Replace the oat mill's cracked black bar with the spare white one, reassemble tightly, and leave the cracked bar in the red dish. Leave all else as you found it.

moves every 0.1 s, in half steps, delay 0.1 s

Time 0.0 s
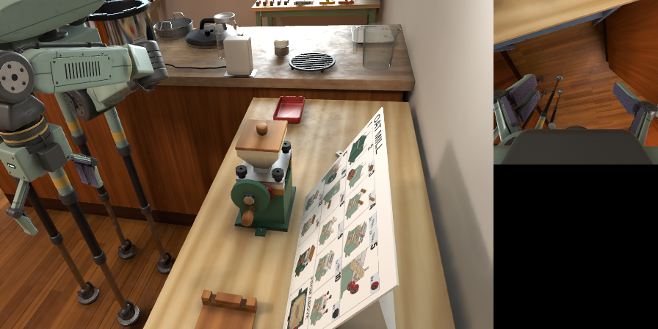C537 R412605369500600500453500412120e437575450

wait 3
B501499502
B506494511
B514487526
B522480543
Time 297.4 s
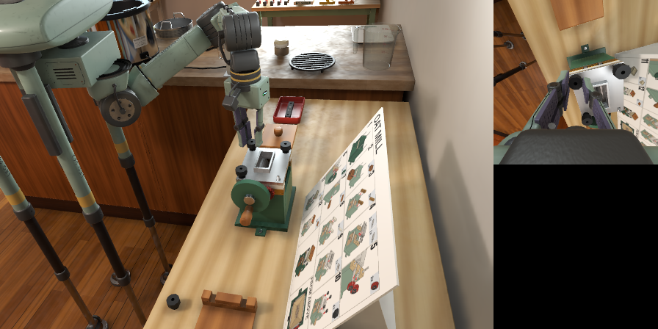C537 R494618433500600500587500451023e475576519

R500500500500618500500
R500500500500622500500e512526495
R500500500500622500500e504508497
R500500500500620500500e500500500
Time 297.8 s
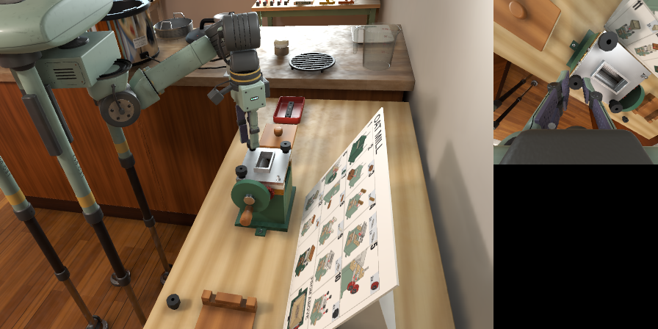C537 R494618433500600500514500401022e479585518

R500500500500620500500e503506499
R500500500500620500500e499498502
R500500500500622500500e500500500
R500500500500620500500e497496501
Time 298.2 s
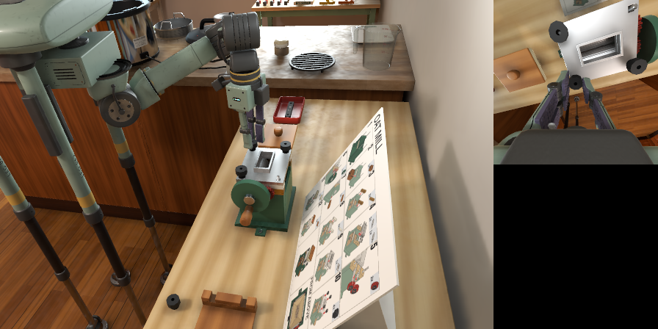C537 R494618433500600500439500420022e480585518

R502500501500620500500e502506501
R502500501500620500500e500500500
R502500501500622500500e499498502
R502500501500620500500e500500500
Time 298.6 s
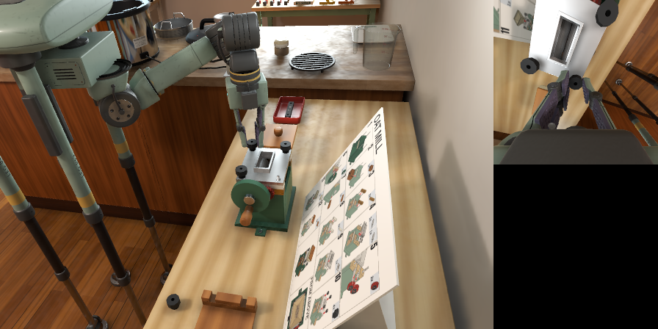C537 R494618433500600500400500498022e480585518

R502500501500620500500e497494501
R502500501500620500500e501502498
R502500501500620500500e501500498
R503500499500620500500e504506497
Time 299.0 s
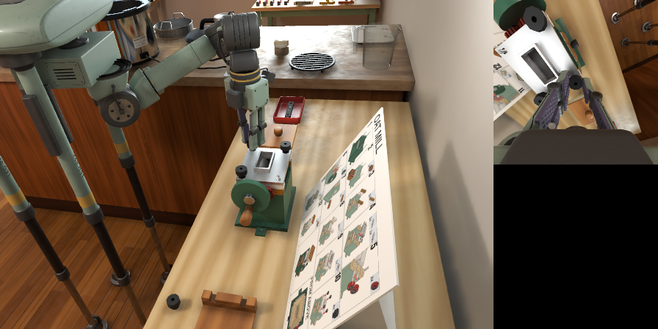C537 R494618433500600500444500583023e479585518

R503500499500622500500e500498500
R501500498498624499500e500500500
R500500500498624499500e499500502
R500500500500622500500e505514498
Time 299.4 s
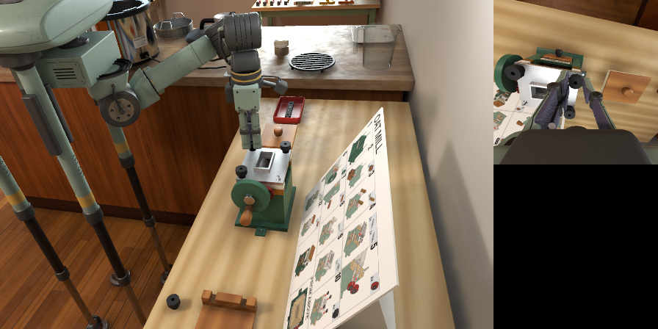C537 R494618433500600500529500596023e480585518

R499500502500626500500e502506501
R499500502500616500514e503506499
R500500500500574500500
R500502500500528500500
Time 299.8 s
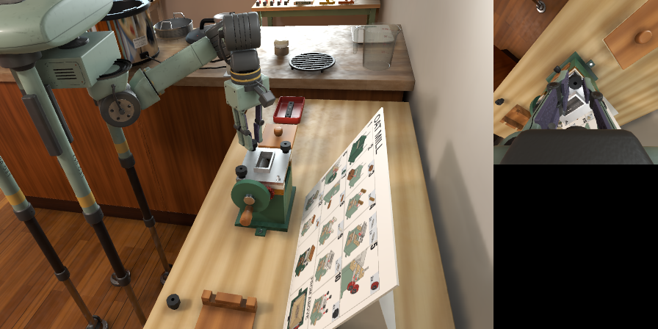C537 R494618433500600500591500542026e480587518

hold
hold
hold
hold
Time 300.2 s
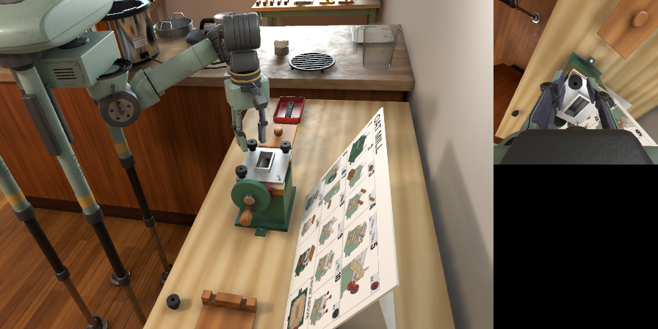C537 R494618433500600500593500537038e481587518

hold
R500480500
R497462494500496500500
R479466459500470500500e495460463
R460482423500440500500e494448440
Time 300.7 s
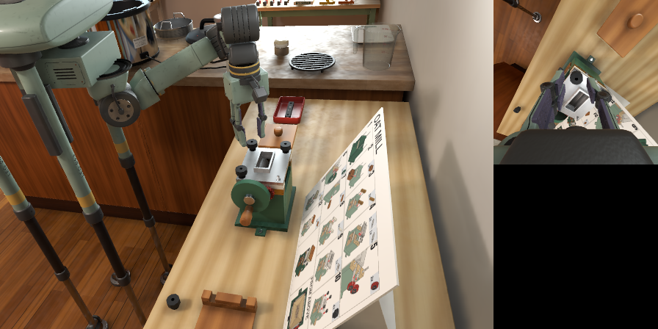C537 R494613432500600500591500541038e480586516

R448496403500424500500e494448424
R447502398500420500500
R447502398500420500500e501480407
R444504394500418500500e506500398
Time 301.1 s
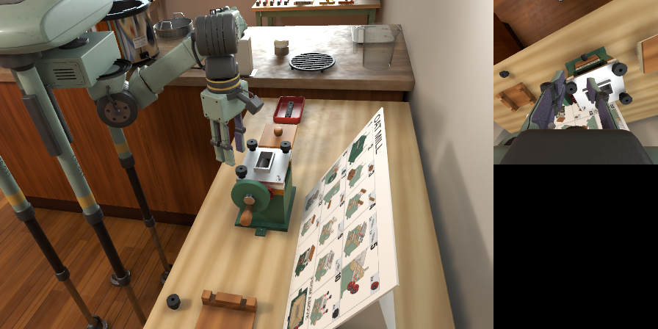C537 R481612409500600501550500587038e479574495

R444508394498416499500e501504398
R447516398498416499500e497508402
R451536407498418499500e495518410
R452558409498416499500e491518417
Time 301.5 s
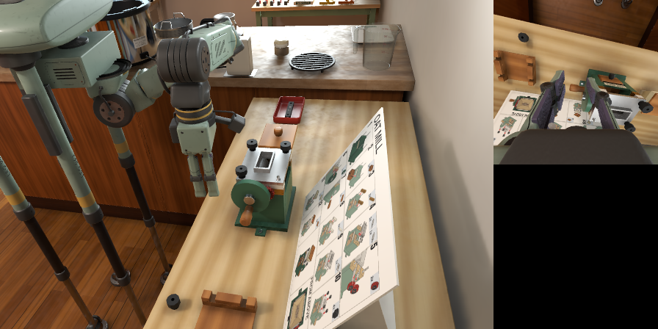C537 R469616386500600501489499599038e479576473

R457570417498418499500e494532424
R459572418498416499500e492538423
R459572418497418501500e484528425
R459570420497420501500e478522428
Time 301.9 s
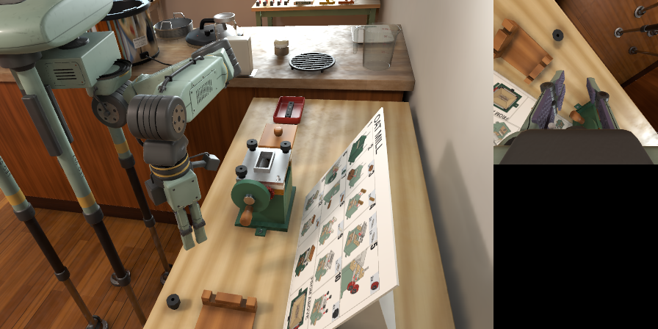C537 R460631368500600501433499575038e476582456

R462566429498428499500e475520434
R468558439500438500500e476520441
R479540456497456501500e483514461
R488526473497472501500
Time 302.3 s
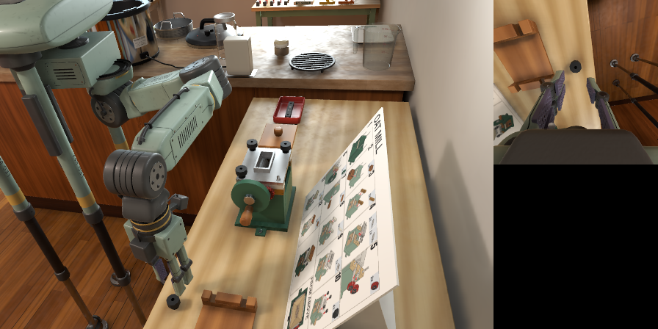C537 R453643355500600501407500538038e470586443

R495514488498486499500
hold
hold
hold
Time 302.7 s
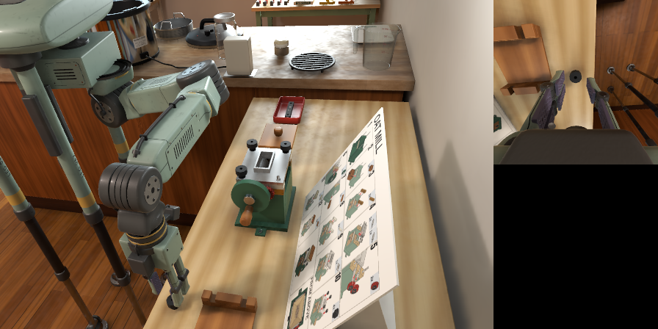C537 R452645353500600500405500532038e470587442

hold
R500510500
R500522500
R502526501
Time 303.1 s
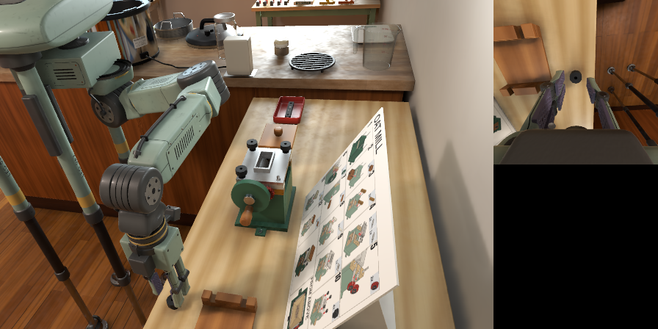C537 R452647353500600500405500532038e470588442

R501522503
R499520502
R500516500
R501510498
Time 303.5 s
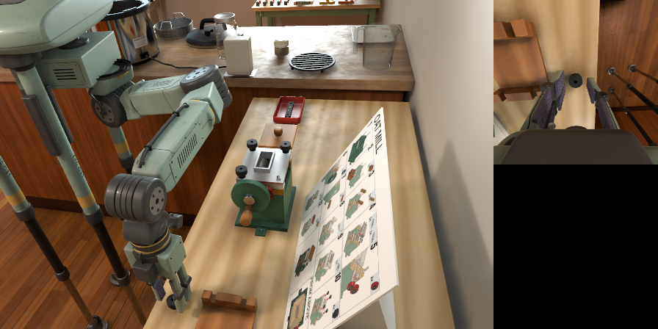C537 R452651354500600500405500532038e471590442

hold
hold
R500498500500500500476
hold
hold
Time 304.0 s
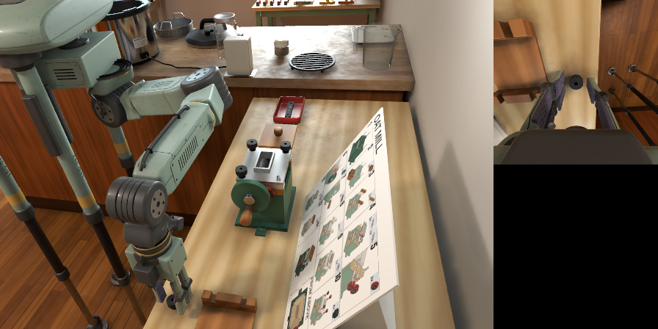C537 R452652353500600500405500532038e471591442

hold
hold
hold
hold
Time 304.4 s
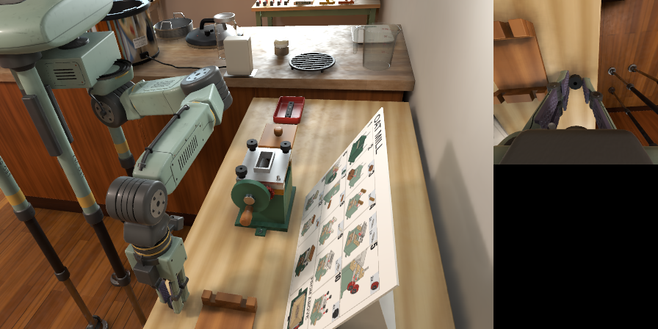C537 R452652353500600500405500532023e471591442

hold
hold
hold
R500478500500498500500
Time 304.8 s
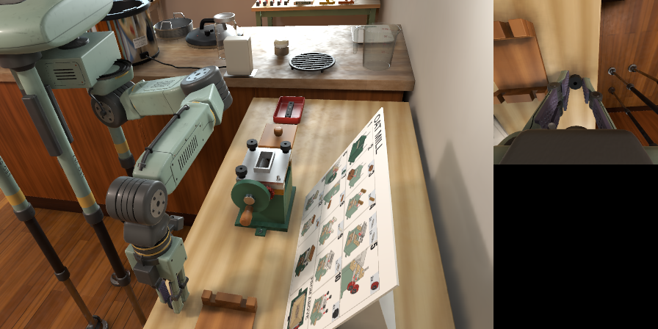C537 R452652353500600500405500532023e471591442

R504454505500490500500e494472506
R524440522500454500500e503464524
R545440543502414501500e517478544
R560440553501394503500
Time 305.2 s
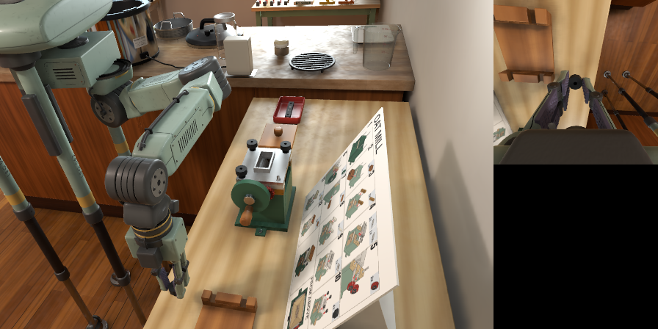C537 R456642357500600500400500508023e471586444

R561442554500390500500e522484555
R559442555501390498500
R560444556502388501500
R561444554502390501500e510480549
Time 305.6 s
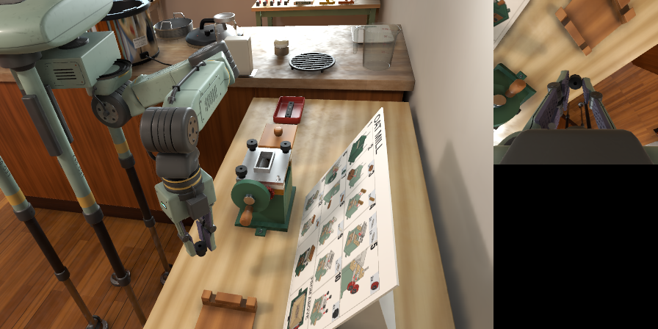C537 R469629369500600500426500433023e476582457

R561444554502388501500e506478547
R561444554500388500500e505480544
R560444556501388498500e504482543
R564450558502386501500e498476545
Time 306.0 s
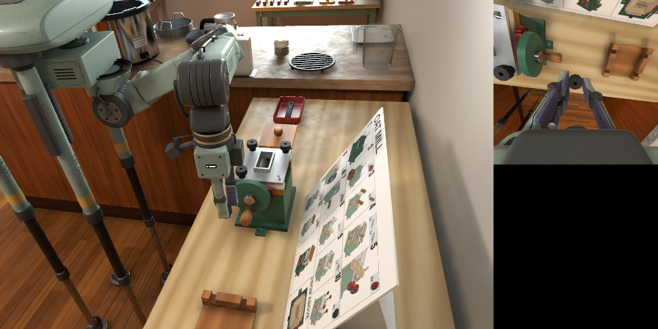C537 R482617381500600500500500400023e477577467

R566458559500388500500e502486542
R568472563501388498500e505494544
R570490564502390501500e502490547
R572500565502392501500e499486547
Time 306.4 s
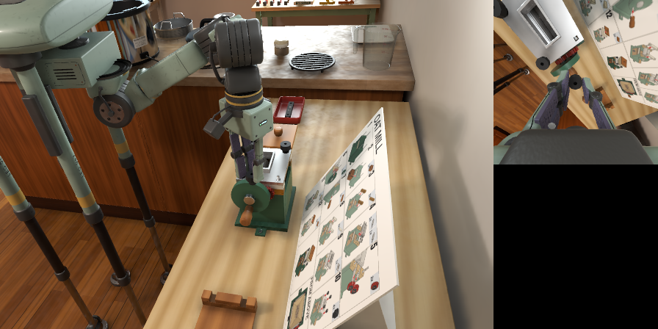C537 R498609395499600500581500442023e478573480

R564508558501406498500e499490543
R540520536501440498500e501498530
R516530513
R500520500
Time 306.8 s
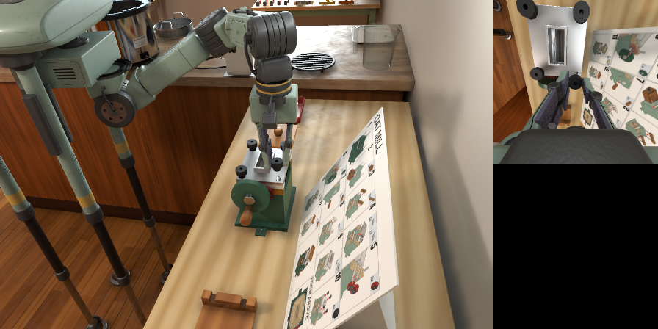C537 R507613404500600500599500484023e479573486

R498508499500500500500
hold
hold
R503506499
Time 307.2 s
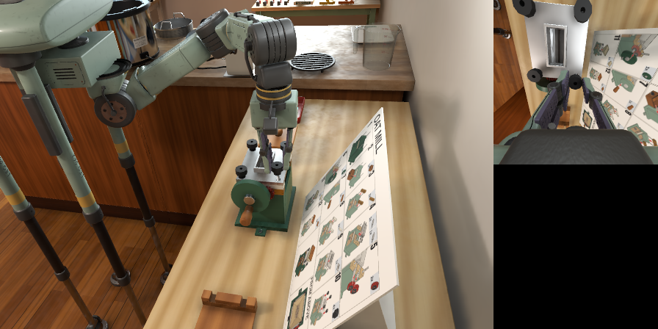C537 R507614404500600500599500484023e479573487

R505512498
R503516499
R500516500
hold
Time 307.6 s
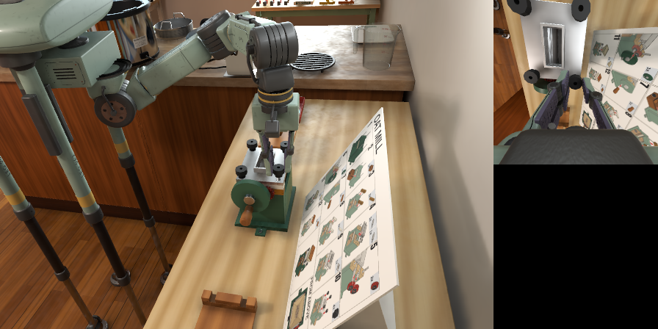C537 R508615403500600500599500484023e479574487

hold
R500510500
R500504500
R500498500
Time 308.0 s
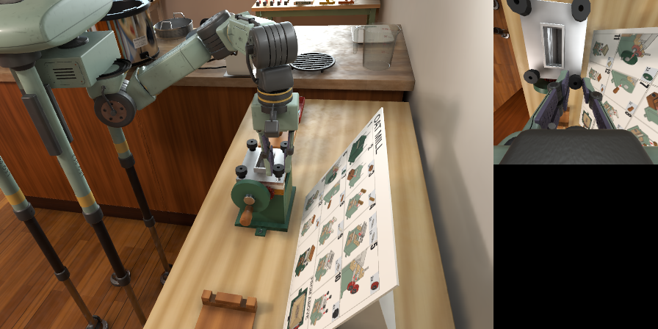C537 R508615403500600500599500484023e479574487

R500492500
hold
hold
hold
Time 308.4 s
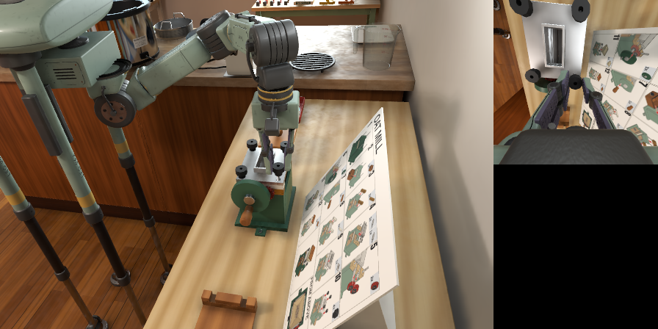C537 R508614403500600500599500484023e479574486

R500506500
R498510499
R500514500
R500514500
hold
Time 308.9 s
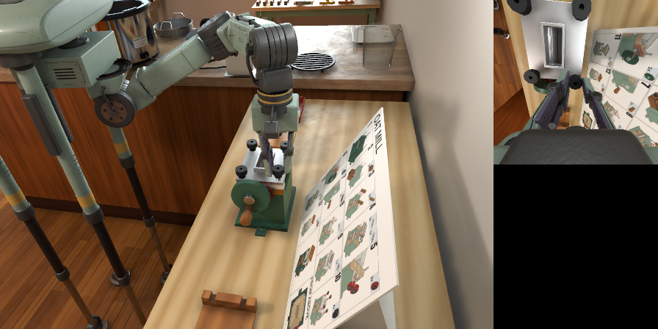C537 R508617403500600500599500484023e480575487

hold
R502502501500548500500e502506501
R502502501500596500500
R502502501500614500500e512524500
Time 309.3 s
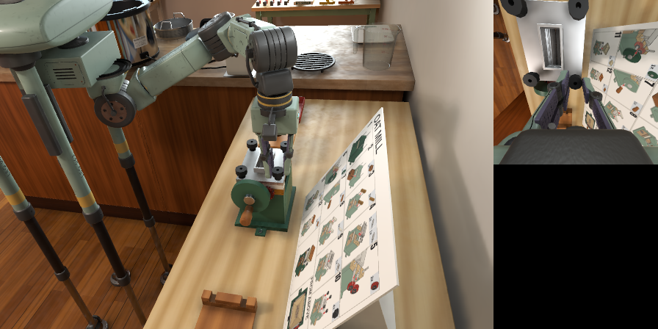C537 R507617403500600500595500470023e480575487

R502502501500618500500
R502502501500614500500e510522499
R502502501500616500500
R502502501500618500500e508520498
